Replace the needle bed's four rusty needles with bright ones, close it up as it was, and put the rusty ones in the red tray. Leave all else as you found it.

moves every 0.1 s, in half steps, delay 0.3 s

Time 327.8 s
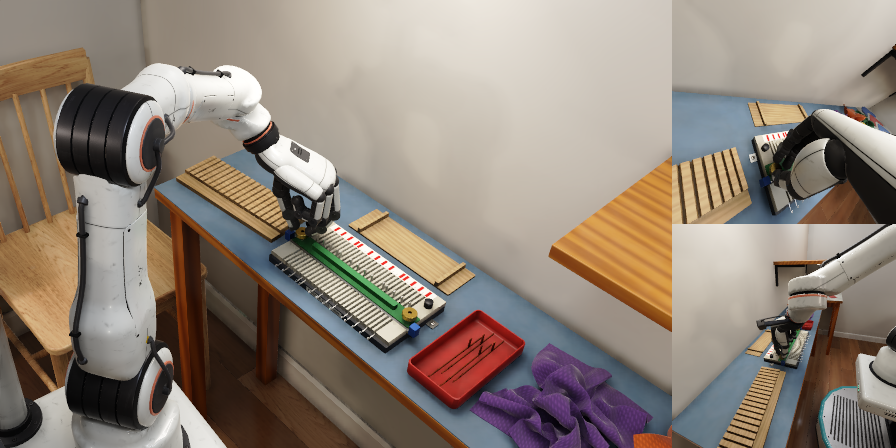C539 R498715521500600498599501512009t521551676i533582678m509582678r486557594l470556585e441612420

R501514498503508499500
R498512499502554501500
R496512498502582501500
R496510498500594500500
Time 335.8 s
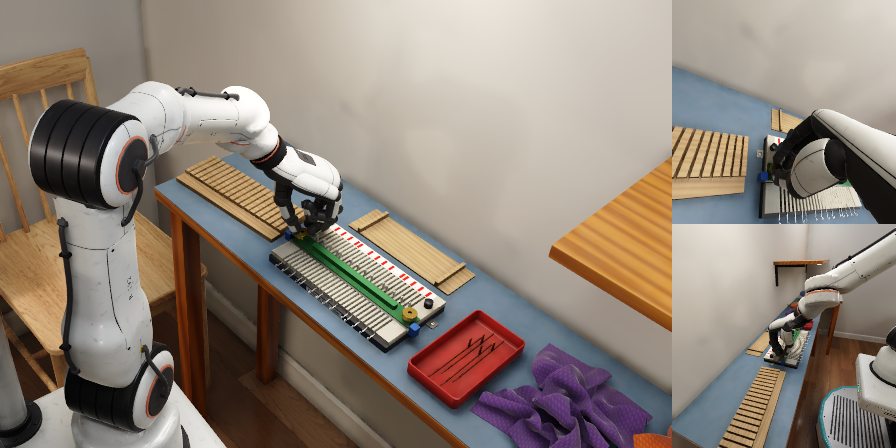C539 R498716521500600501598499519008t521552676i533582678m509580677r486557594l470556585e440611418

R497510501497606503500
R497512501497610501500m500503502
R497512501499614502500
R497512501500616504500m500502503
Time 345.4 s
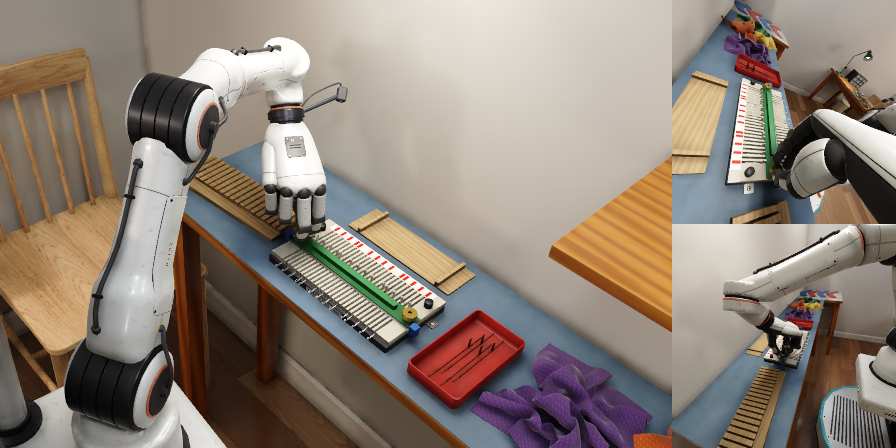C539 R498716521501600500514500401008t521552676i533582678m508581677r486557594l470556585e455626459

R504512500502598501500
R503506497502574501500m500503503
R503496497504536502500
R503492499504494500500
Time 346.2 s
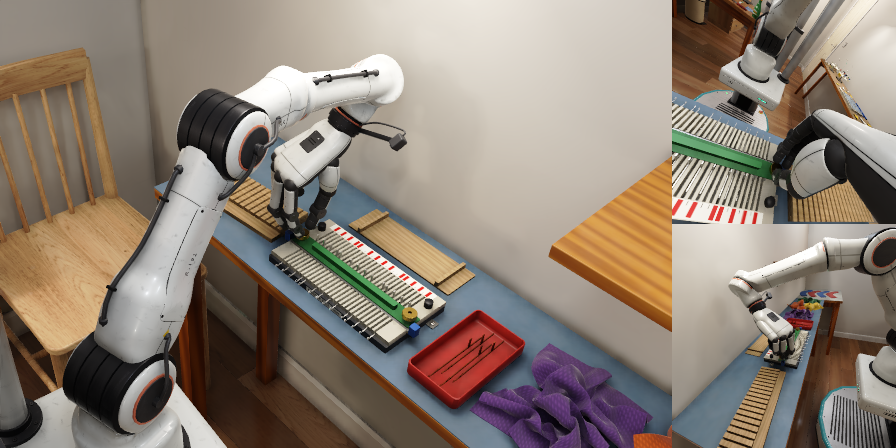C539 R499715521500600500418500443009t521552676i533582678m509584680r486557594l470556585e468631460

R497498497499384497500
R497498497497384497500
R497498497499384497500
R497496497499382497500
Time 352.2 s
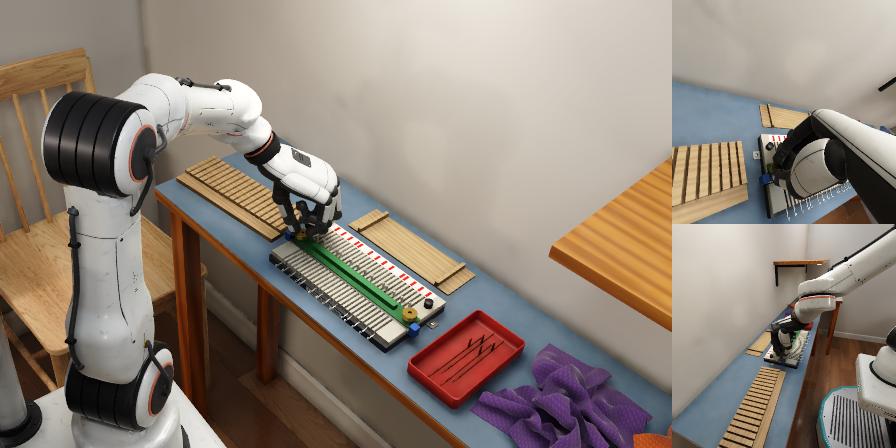C539 R498717521501600501600499495007t521552676i533581678m509580676r486557594l470556585e442613427

R496512498498614504500m500504503
R496514498500616504500
R496514498500616504500m500503503
R496514498500618504500t500501499
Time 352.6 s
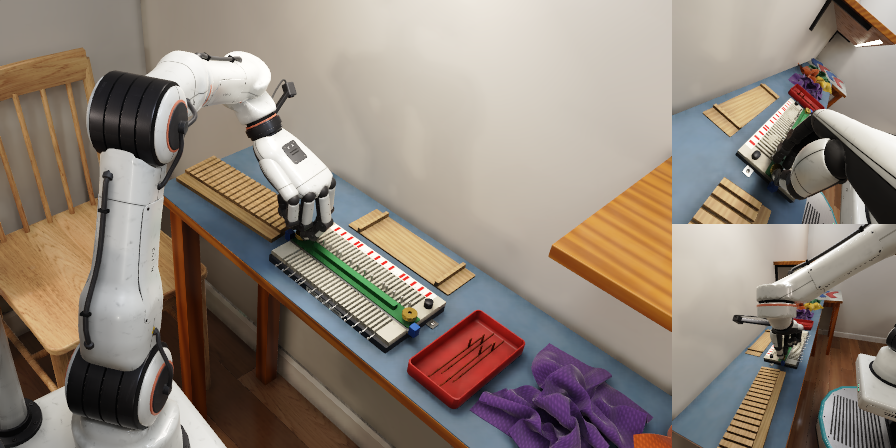C539 R498716521502600501564499423009t521551677i533581678m509582677r486557594l470556585e449621450

R496514500500618504500m499502503
R495514502502618505500m499501503
R499510502501608503500m499498500
R501506498503598503500
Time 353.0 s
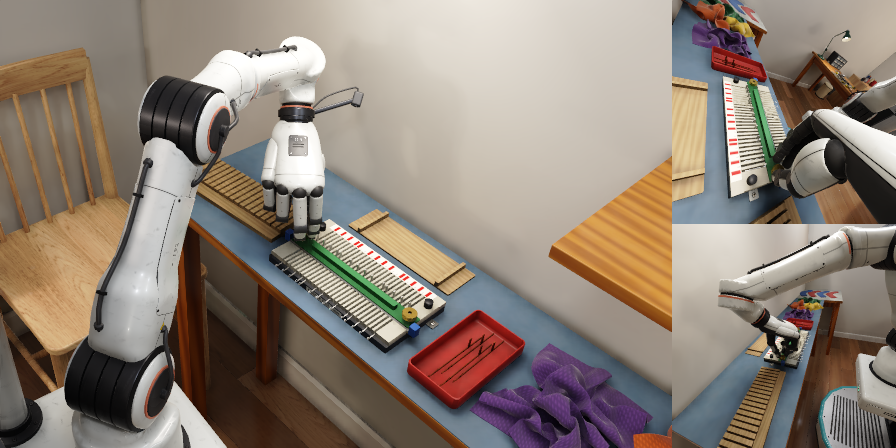C539 R499716521502600500482500402009t521551677i533581678m510584678r486557594l470556585e461630463

R499500497503578503500t502498501i500500499m500496498
R498488499503540503500t504499501m500494497
R497482503504494502500t504500501m499492497
R497488501504450502500m500494497
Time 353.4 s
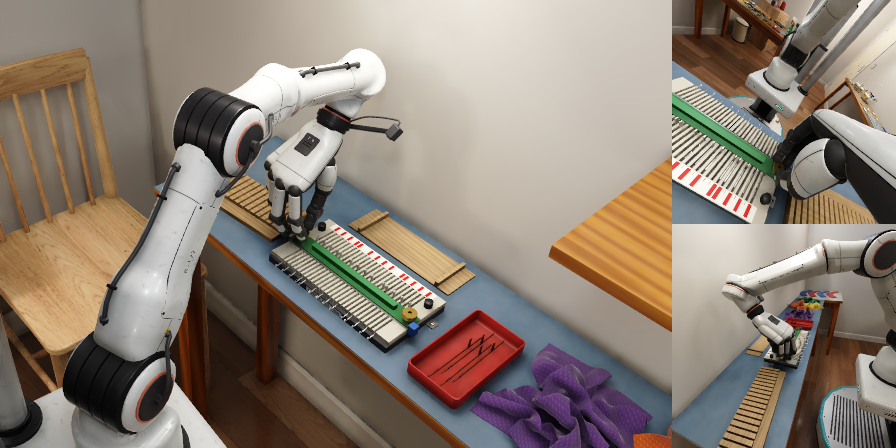C539 R499717521501600499418500443011t519552676i534581678m509587681r486557594l470556585e469631459

R498496499502420501500t500501500
R498500499500402500500m500501500
R496498498499392497500
R497498497499386497500t499500500
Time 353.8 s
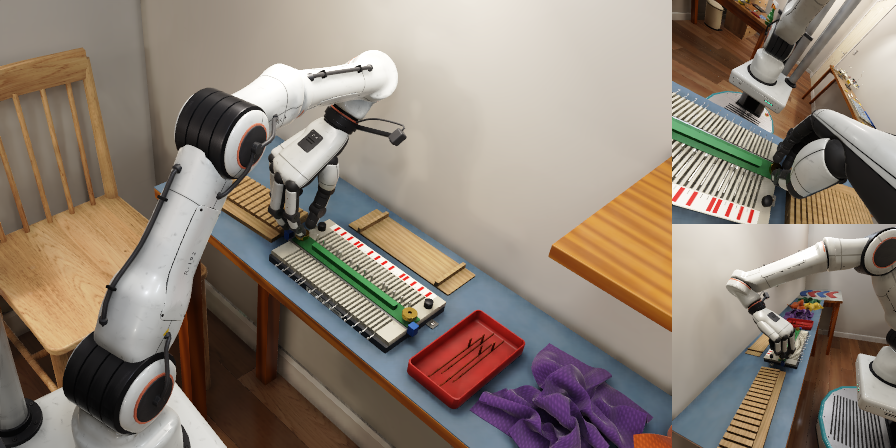C539 R498715521500600500423500437008t522551677i534581677m509580678r486557594l470556585e468631460

R497498497498382499500
R498498495497382497500
R498496495499384497500
R499496497501386498500
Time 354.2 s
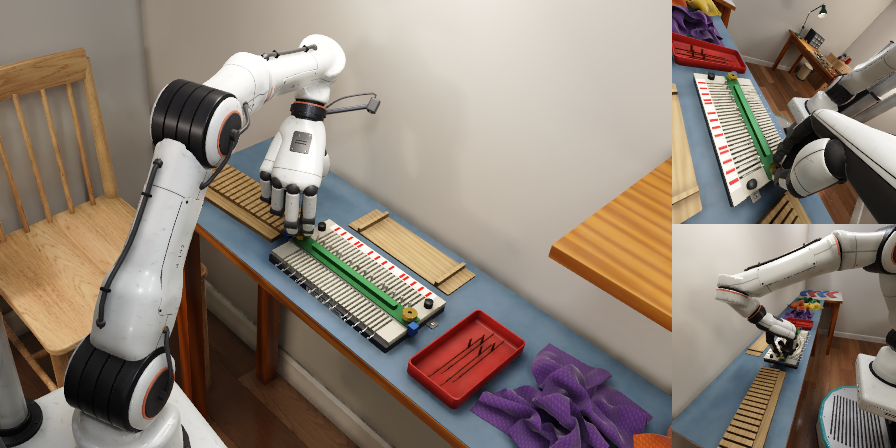C539 R498716521499600501503501400008t522552677i534581677m509581678r486557594l470556585e455626458

R499496497501386498500
R499496497501394498500
R500496496503396499500
R500498496503400499500
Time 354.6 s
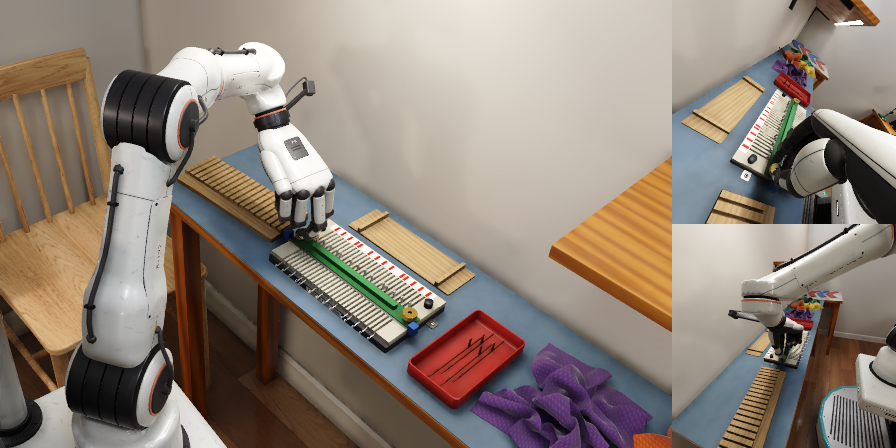C539 R498716521499600500579501438008t521551677i534581677m509581678r486557594l470556585e445616440

R498498495503404499500
R500496496503410499500
R502496496504442500500
hold
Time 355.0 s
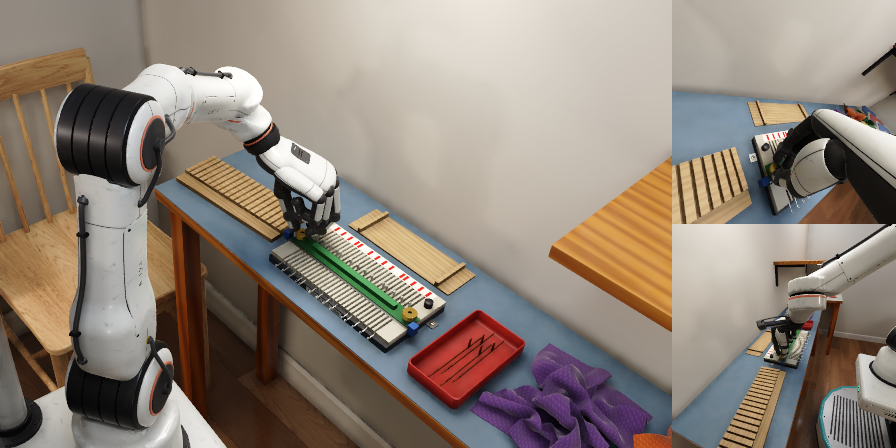C539 R498716521499600498599501513008t521551677i534581677m509581678r486557594l470556585e440612418

hold
R500498500503500499500
hold
R501498498
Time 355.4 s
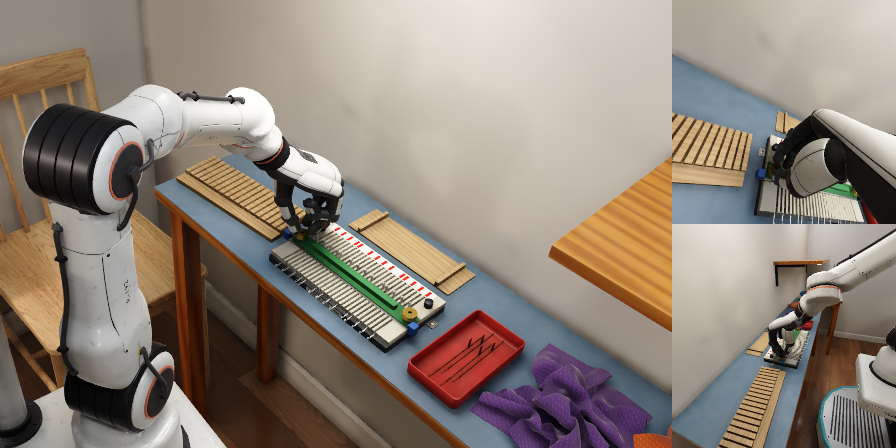C539 R498715521500600499589501546008t521551677i534581677m509581678r486557594l470556585e438611411

hold
R501508498
R499520497500506500500
R499516497500536500500
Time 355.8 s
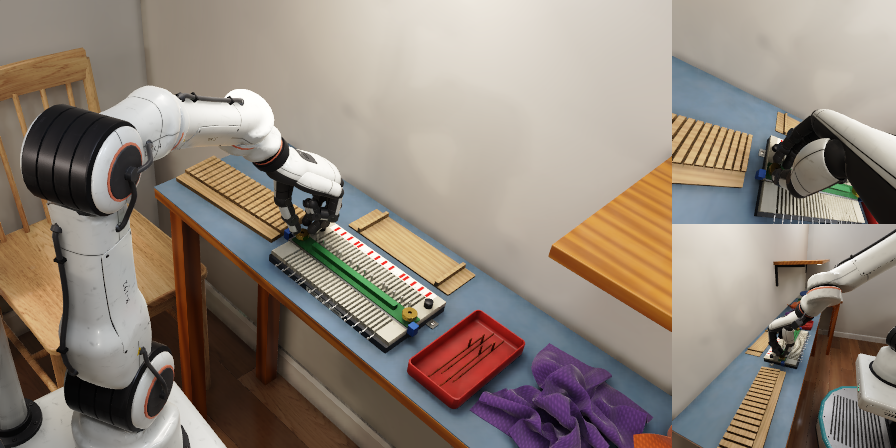C539 R498715521500600500589500546008t521551677i534581677m509581678r486557594l470556585e438611411

R497514497499570502500
R497514497497586501500m500501501
R497514497497596501500m500501501
R496510498497604501500
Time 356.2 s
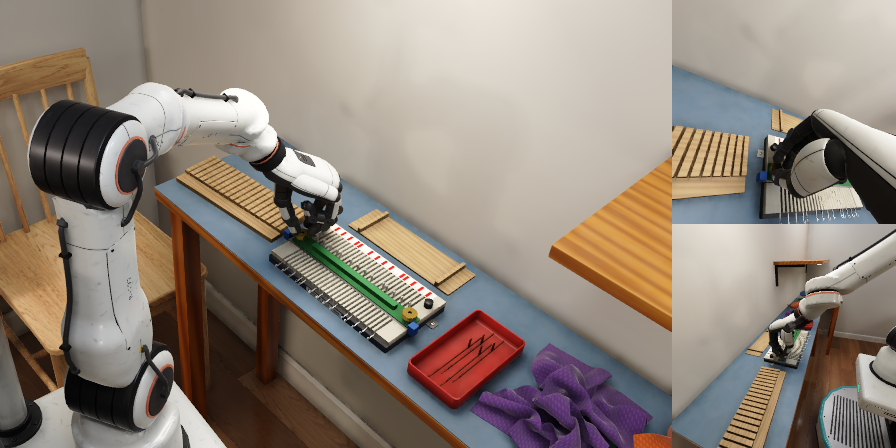C539 R498716521501600501596499528008t521551677i534581677m509581677r486557594l470556585e439611414

R500510500497606501500t502498500
R500508500497608501500
R502508501497614503500i500500501
R501508503497616503500t505497501
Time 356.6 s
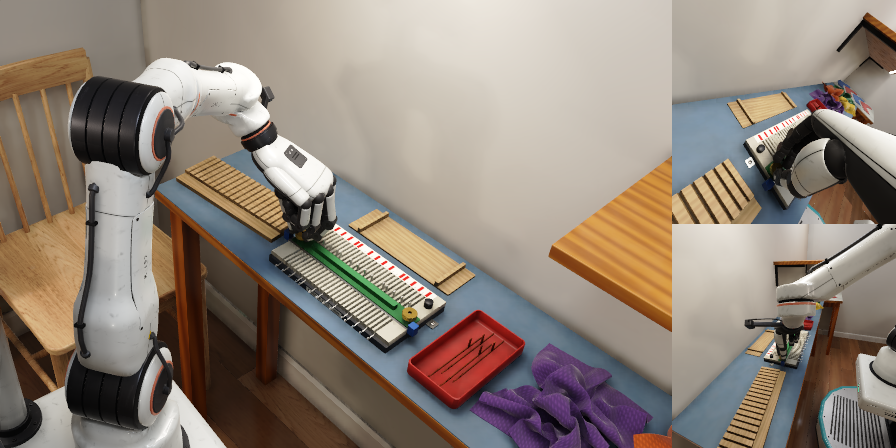C539 R498717521501600501585500448007t518553676i534581677m509582678r486557594l470556585e445616439

R504506502499620502500
R502506501499616502500t505498501
R503506499498616504500
R501506498501614503500m500497499
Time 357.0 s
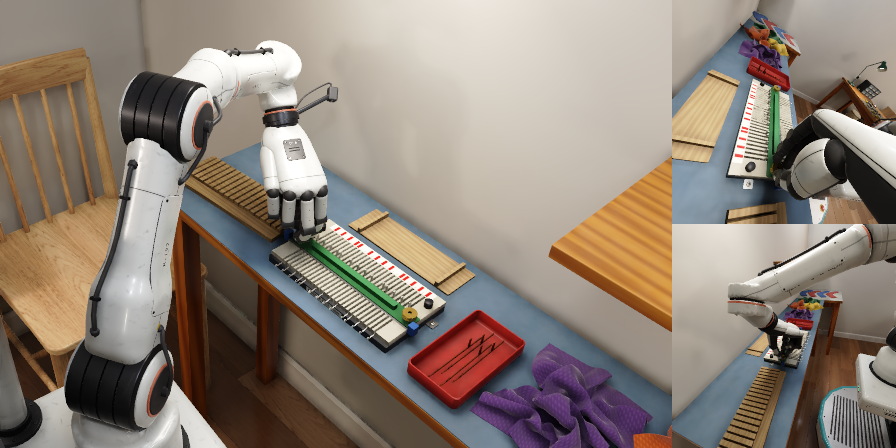C539 R498717521501600501514501401010t521551676i534581678m509583678r486557594l470556585e454626458

R501506498501606503500t502502500
R500504500501600503500
R500502500503576503500t501504499m500495498
R500502500504538502500t500505499i499499499m500493498
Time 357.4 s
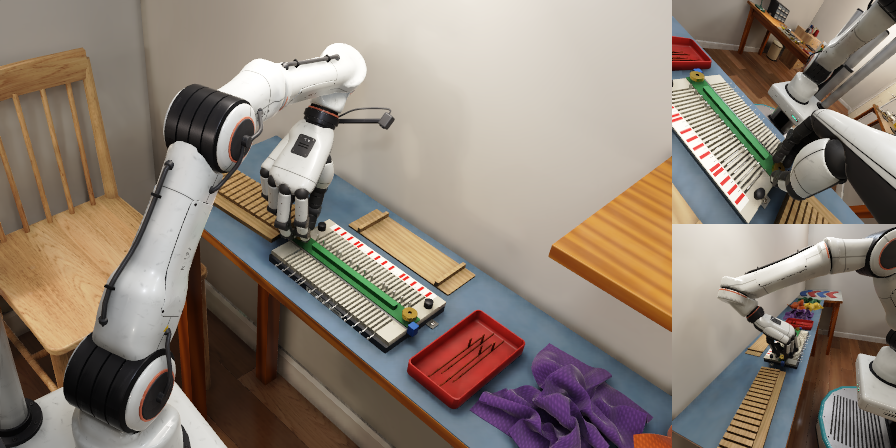C539 R498718521502600499434500425014t523548677i534582678m509585679r486557594l470556585e466632462

R499502502504510502500t500506499
Rm499491497
Rt499506498m498490496
R499498502t499501498i500505499m498495496
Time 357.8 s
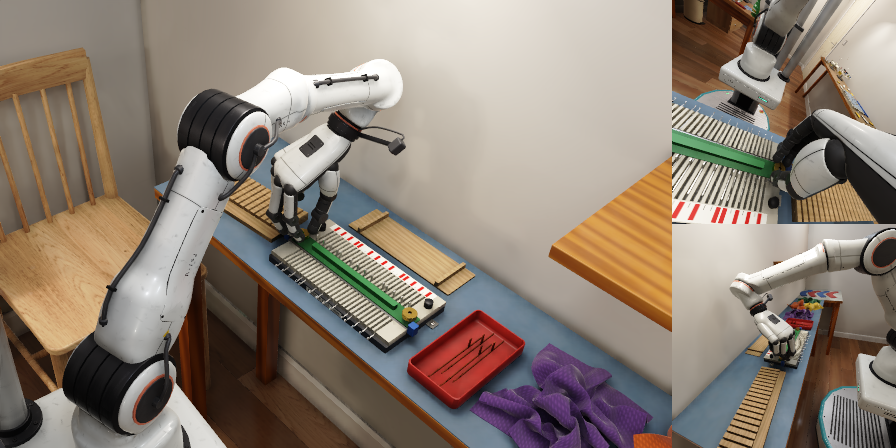C539 R499718521500600499413500451014t523548678i534582678m510586679r486557594l470556585e469631458

R497486503t499494498i499512499m498501496
R497480503502484501500t499492499i500512500m499504497
R499486497502446501500t499492500i500506501m500507500
R499496497500418500500m501506502
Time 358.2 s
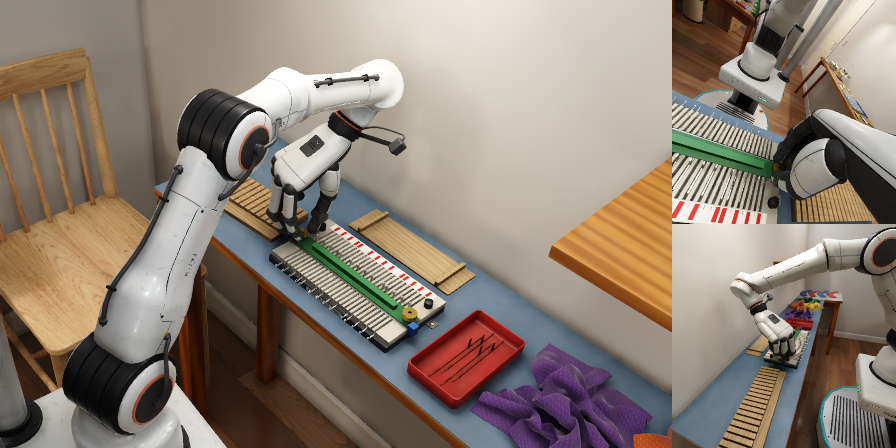C539 R498717521500600499413500451013t523549676i533584677m509584678r486557594l470556585e469630458

R498498499499400497500
R496500498499394497500
R497498497498392499500t500500501m500501501
R497498497498388499500
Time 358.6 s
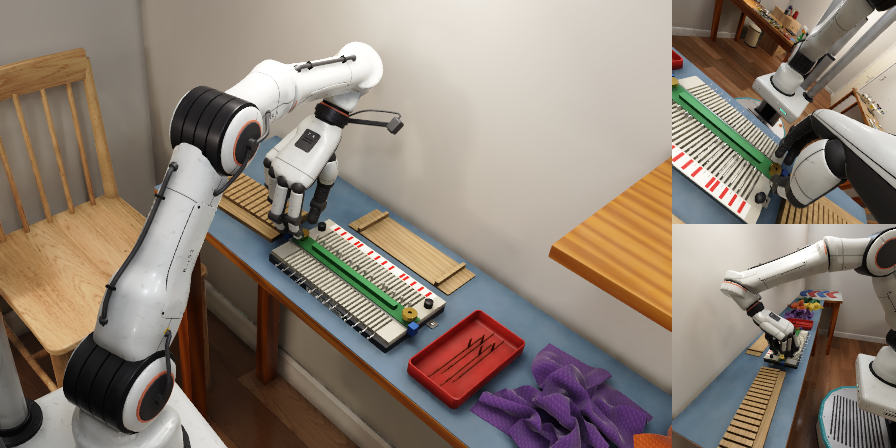C539 R498715521500600501452501412030t521541676i533593678m509591677r486557594l470556585e464631462

R497498497499390497500
R497498497499388497500
R500496496499390497500
R500496496501392498500
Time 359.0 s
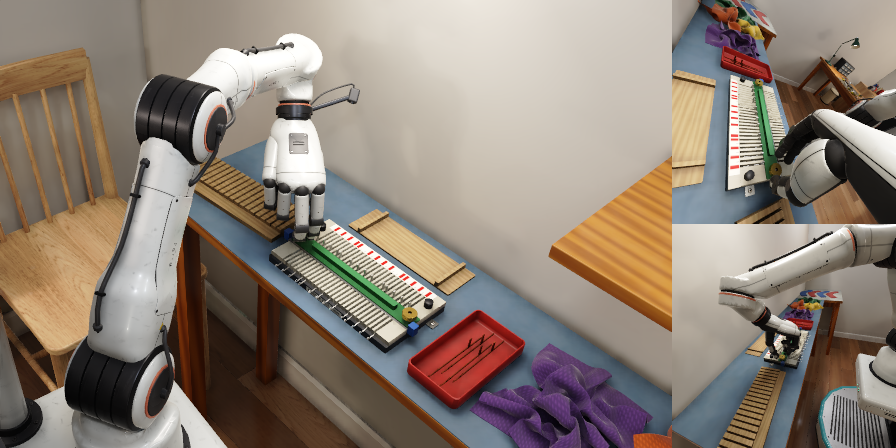C539 R498715521499600501533501406030t521541677i533593678m509593678r486557594l470556585e452623455

R497496497501390498500
R497498497501394498500
R500498496503396499500
R500498496502400501500
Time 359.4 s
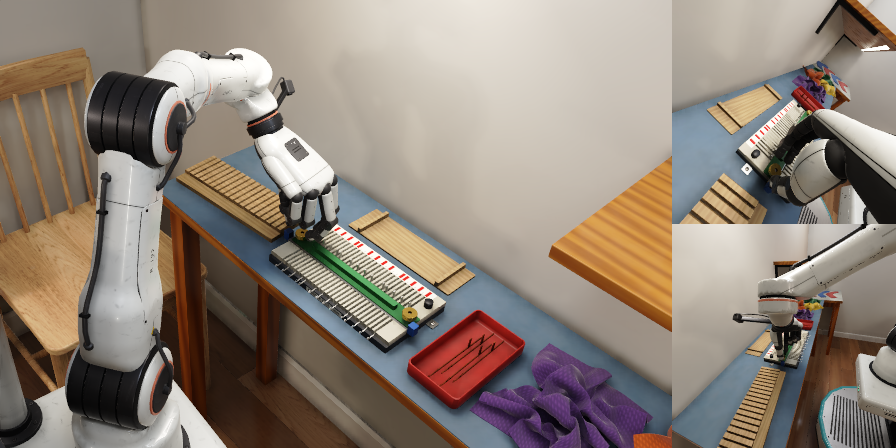C539 R498715521499600500592501461030t521541677i533593678m509593678r486557594l470556585e444614435

R500496496503416499500
R500496496503436499500
R502498496504444500500
R502498496504448502500
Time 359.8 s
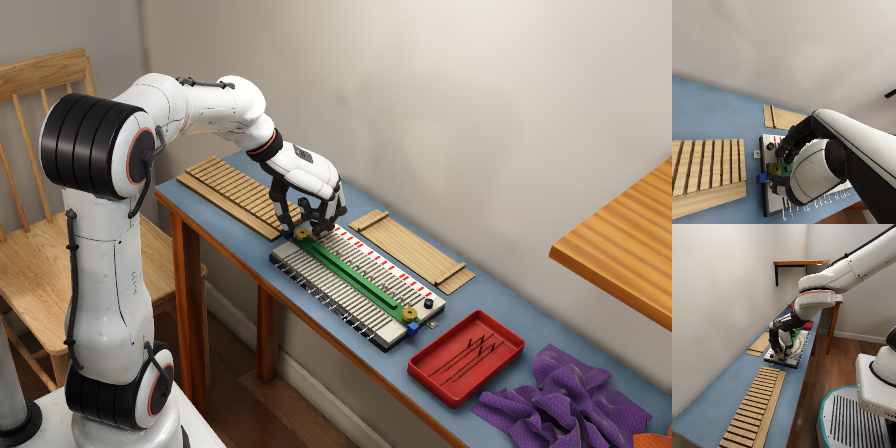C539 R498715521499600499594501533030t521541677i533593678m509592678r486557594l470556585e440611415

R502498496502452501500
R501498498503458499500
R503498499503464499500
R503498497502466501500
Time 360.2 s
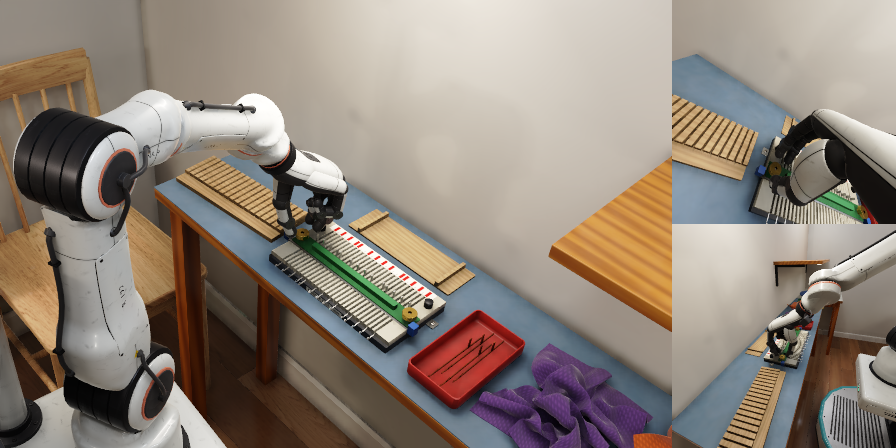C539 R498715520500600499574501568030t521541677i533593678m509592678r486557594l470556585e437612408

R502500496501466503500
R501498498501466503500
R503498499502466501500
R503498499502464501500
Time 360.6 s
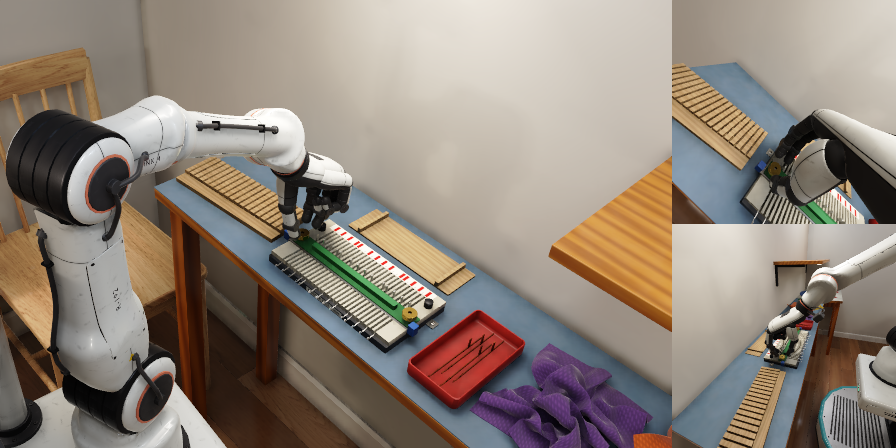C539 R498715520500600499553501585030t521541677i533593678m509592678r486557594l470556585e436612408

R501500498502462501500
R500500500501462503500
R500500500501464503500
R503498499502464501500
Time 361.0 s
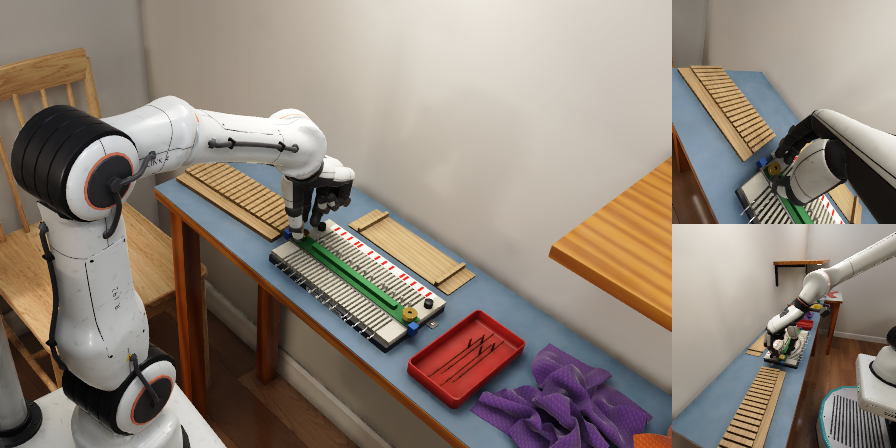C539 R498715520501600499531500595030t521541677i533593678m509592678r486557594l470556585e437611409

R501498498502468501500
R500498500501482503500
hold
R501498498
